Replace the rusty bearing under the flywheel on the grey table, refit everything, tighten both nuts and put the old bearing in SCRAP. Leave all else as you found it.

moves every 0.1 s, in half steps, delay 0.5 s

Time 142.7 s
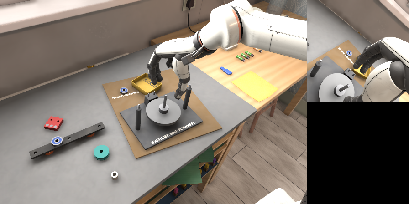C544 R520619388500600500432500573070t521520677i534611678m509612678r486557594l470556585e619546292

R498532496t500504500i500496500m500495500
Rt500504500i500496500m500495500
R498504496t500505500i500496500m500495500
R498504496500498500500t500505500i500496500m500495500
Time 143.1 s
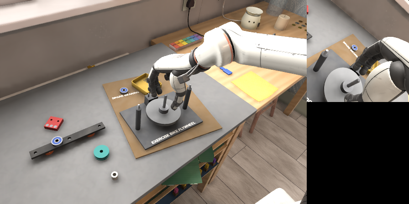C544 R520635388500600500432500573058t521526677i534606678m509605678r486557594l470556585e617545295

Rt500505500i500496500m500495500
Rt500506499i500496500m500495500
Rt500506499i500496500m500495500
Rt500505500i500496500m500495500
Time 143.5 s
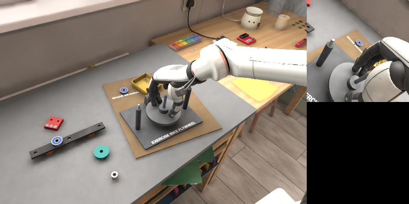C544 R520641388500600500432500573048t521530677i534601678m509599678r486557594l470556585e616545295

Rt500504500i500496500m500495500
Rt500504500i500496500m500495500
Rt500505500i500496500m500495500
Rt500505500i500496500m500501500
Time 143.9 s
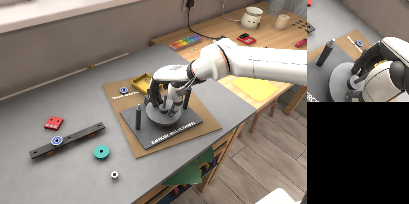C544 R520641388500600500431500573038t521535677i534596678m509593678r486557594l470556585e616545296

Rt499500500i500496501
R498504496i500496500
Rt500510498i499497499m500493498l500500499
Rt502528492i498490496m499486495r500501496l500500497
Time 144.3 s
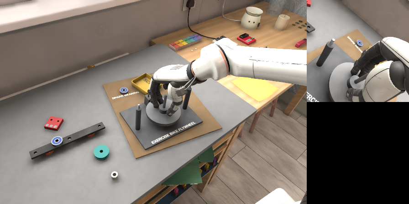C544 R520641388500600500431500573029t522539677i534591678m509588678r486557594l470556585e616545296

Rt505544484i497483493m499480491r500500496l501500496
Rt505546481i497480492m499479490r500500496l501501496
Rt505545481i497479492m499478490r500500496l501501496
R497500497r500500496
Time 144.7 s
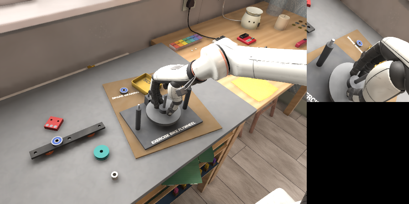C544 R519641388500600500431500573028t521539677i534587679m509589678r486557594l470556585e616545296

R497490497r500501496l501501497
R498474496r500501496l500501497
R498446496
R497422497m500477489r499501496l500501497
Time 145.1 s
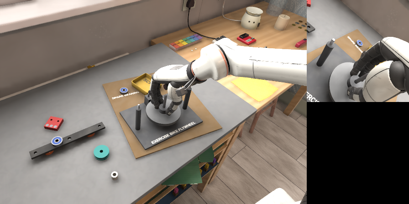C544 R520641388500600500431500573023t522543676i534587678m509587678r486557589l470556580e616545296

R497406497
R496408496r499501497l500501497
R495412493
R491422489t505544482r500502498
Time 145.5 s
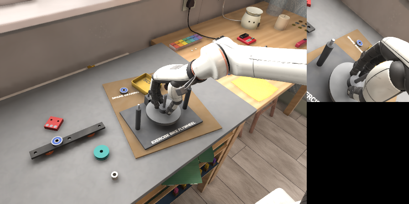C544 R520639388500600499431501573022t522544676i534587678m508587678r486558584l470558576e617545294

R478440477
R462464465
R445488450
R436500442
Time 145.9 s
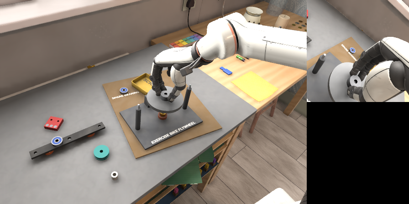C544 R520621388500600500431500573022t522543676i534587678m510587678r486559581l469559573e620546292

R435504438
R435506438500500500500
R435504438
R436506439
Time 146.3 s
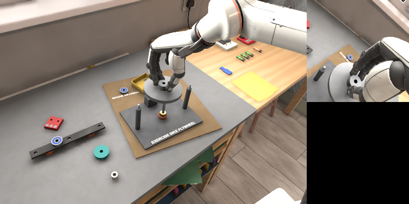C544 R514611383500600500432500573023t522543676i534587678m510587678r486560579l469559572e619546293

R435510441
R436516442
R438522441
R439526442
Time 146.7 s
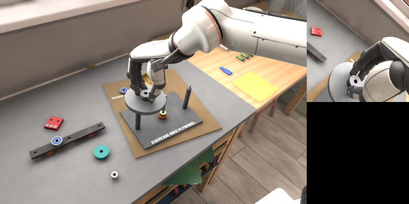C544 R500613371501600501432500573023t522543676i534587678m510587678r486560579l469559572e615545297

R441532443
R444536446
R444536446
R442536447
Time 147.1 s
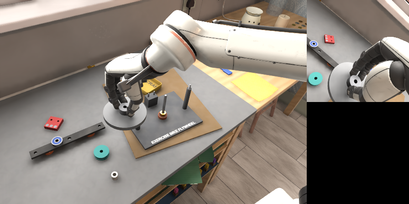C544 R486616358501600501432500573023t522543676i534587678m510587678r486560579l469559572e608546300

R442536447m498476488r499501500
R444536446
R444536446
R445538447
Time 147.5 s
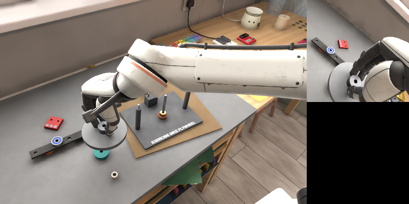C544 R473624347501600501432500573023t522543676i534587678m510587678r486560579l469559572e598547301

R450544454
R460550464
R478554477
R492550490
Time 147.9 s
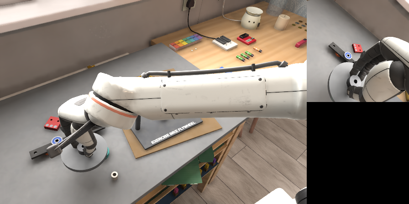C544 R460633335501600500432500573023t522543676i535587678m510587678r485561580l469559572e586550300

R500534497
R500516500
hold
hold
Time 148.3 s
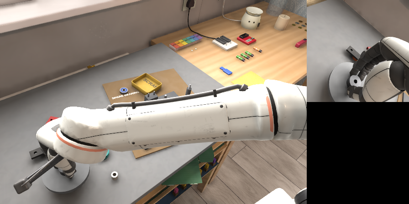C544 R451644327501600500432500573023t523543676i535587678m510587678r485561580l469559572e576554299

R500496497
hold
hold
hold
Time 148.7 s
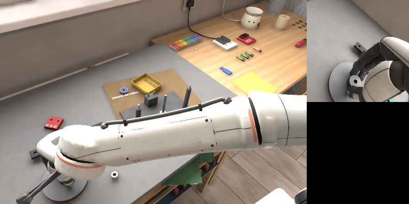C544 R450651326500600500431500573023t523543676i534587678m510587678r485561580l469559572e575555299

R500500497t503537486i496482493m498479490
R500508497t501516496i498492498m499491497
Rt500499500i500501500m500501500
R501508499499498499500t500499500
Rt500499500i500502500m501502500
R501506499501498499500t500499500i500502500m500502500r501500500l499500500
R501494496t500497500i500504500m500505500r501500501l499500501
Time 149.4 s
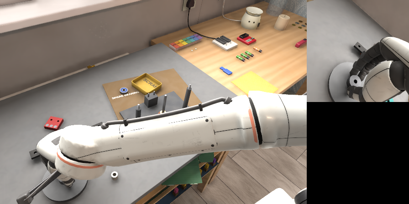C544 R450651326500600500431499573023t523542677i534587678m510587678r485561580l469559572e575555299

R503478497500500500500t499491500i500511500m499512500r501498506l499499502
R506452503500502500500t498487500i499515500m499515500r500498505l501497507
R515436511t499490500i499511500r500498509l501498505
R534440528500496500500r499499507l502498507
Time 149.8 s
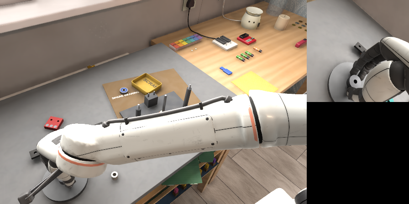C544 R450651327500600500430500572028t523540677i535590678m510589678r485561580l469559572e575555299

R555452547500488500500t500499500i500501500r500499507l502499506
R568458559499484499500r500500503
R572460560500484497500r500500502
R572460563501486499500r500500501l500500501
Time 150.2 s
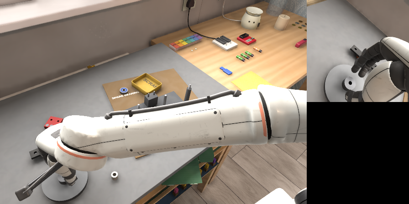C544 R452641328500600500431500572054t522529677i534604678m509604678r486558586l468556578e579553299

R574460564500486500500l500500501
R574460562500486500500
R574460562501484499500
R574466564501484499500
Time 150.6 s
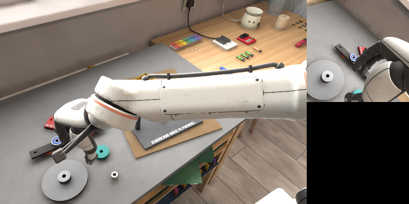C544 R465631340500600500424500565056t522527677i534605678m509606678r486558593l470555584e594548301

R575474566501484499500
R578484566501484499500
R580490567501484499500
R578496569501486496500
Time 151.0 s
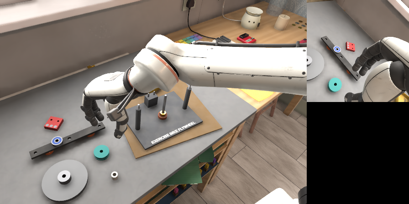C544 R482622354499600500417499555056t522527677i534605678m509606678r486558593l470555584e608546300

R578500569501486496500
R574500564501486499500
R568502559501486499500
R549502542501490499500
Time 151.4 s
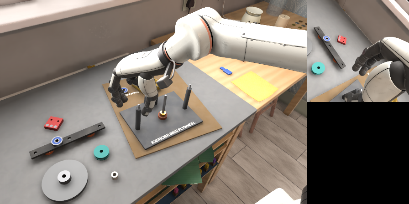C544 R499617370499600500411499545056t522528677i534605678m509606678r486558593l470555584e615545297

R528502526503494497500
R512502508
R501502499500500497500
R498502496
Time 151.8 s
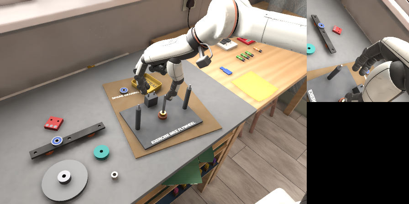C544 R515617384499600500406499535056t522528677i534605678m509606678r486558593l470555584e615545296

hold
R498504496t500504500i500497500m500496500
R498510496t500506500i500495500m500494500
R498522496i500495500m500494500
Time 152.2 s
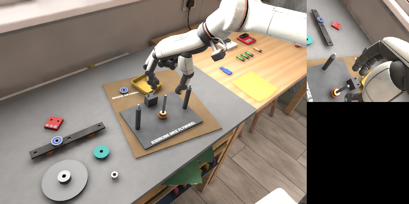C544 R519617388499600500405499533056t522528677i534605678m509606678r486558593l470555584e615545297

R498544496t500505500i500495500m500494500
R499562499t500505500i500495500m500494500
R499578499i500495500m500494500
R500586497t499505500i500495500m500494500
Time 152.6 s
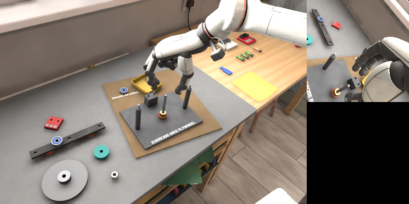C544 R519618388500600500406500533050t522531677i534602678m509602678r486558593l470555584e615545297

R500582497t499505500i500495500m500494500
R500570497t500505500i500495500m500494500
R500548497t500505500i500495500m500494500
R498530496t500505500i500495500m500494500
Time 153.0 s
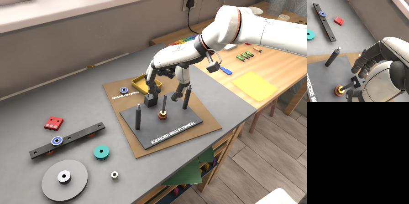C544 R519630388500600500405500533037t522537677i534596678m509595678r486558593l470555584e613545299

R498514496t500505500i500495500m500494500
Rt500505500i500495500m500494499
Rt500502500i500495500m500499499
Rt500500499i500495500
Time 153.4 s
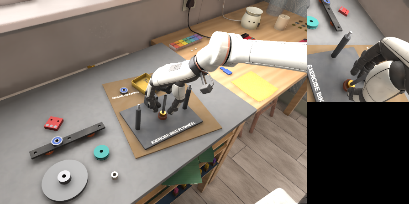C544 R519645388500600500405500533025t521542677i534590678m509587679r486558593l470555584e611545302

Rt500500499i500494500
Ri500494500
Ri500494500
Rt500503499i499499499m500499499
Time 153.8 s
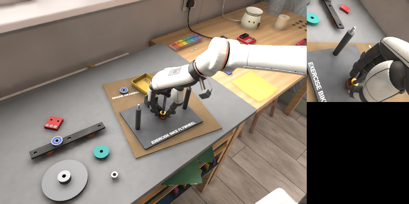C544 R519647388500600500405500533016t521546677i534584678m509583679r486558593l470555584e611545302

Rt501507498i499498498m500497499r500500498l500501498
Rr500500496l501501496
Rt501505499
Rt500505499i499497499r500500496l501501496
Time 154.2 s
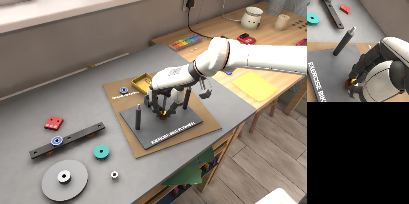C544 R519647388500600500405500533014t521545677i534578679m509583678r486558593l470555584e611545302

R499498499t501507499i499496499m500498499r500500496l500501497
R499486499t501508498r500500496l500501497
R500470497i499495499r499501496l500501497
R500446497t501509498m500497499r499501496l500501497
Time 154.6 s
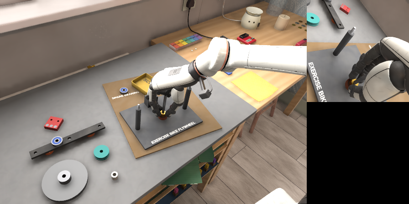C544 R519647388500600500405500533011t521547676i534579678m509581677r486558590l470556581e611545302

R498428496t501510498i499494498r500501496l500501497
R498420496t501511497i498493497m499496498r500501496l500501497
R497418497l500501497
R496418496t501512497i498492498m500495499r499502498
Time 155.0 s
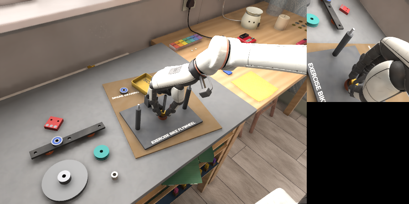C544 R520643388500600500406500533010t522548676i534579678m509581677r486558585l470557577e611545301

R491424495m500496499
R472446486499506499500
R451470477499514499500
R426494468501520499500
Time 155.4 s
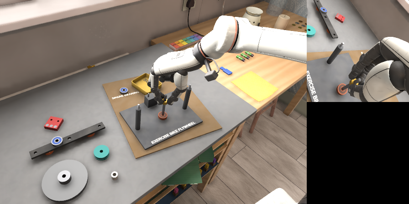C544 R519627388500600500406500533009t521548676i534578678m508580676r486559581l469559573e614545298

R408510462501524499500
R398518458500526500500
R395524458501528501500
R396532457501528501500
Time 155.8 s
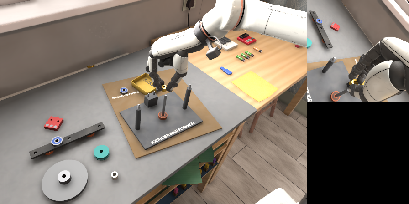C544 R514615386500600500407500538008t521549676i534578679m509579677r485560580l469559572e614545298

R400540458500528503500
R402548459500528503500
R403552461501526501500
R403556461501526501500
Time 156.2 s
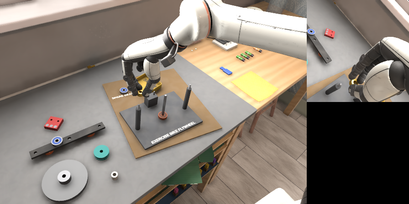C544 R493618379501600500416501555008t521549676i534578679m509579677r485560580l469559572e607546302

R408556462501526501500
R418558466501526501500
R432562471501522501500
R458566481
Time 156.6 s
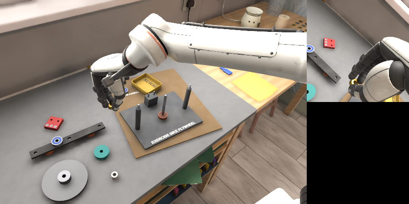C544 R472627370501600499430501571008t521549676i534578679m509579677r485560580l469559572e592549307

R484562491
R497544497500500503500
R500524497
R501512499t503510497i498493497m500497499r500501499
